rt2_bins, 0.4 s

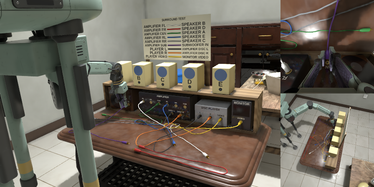R 868 199 73, 24 -3 -97, 11 99 0, 10. Base. Camera -380 -588 562, 85 45 -28, 45 -89 -8

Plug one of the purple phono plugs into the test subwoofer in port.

0 130 129 127 128 128 128 255 128 128 128
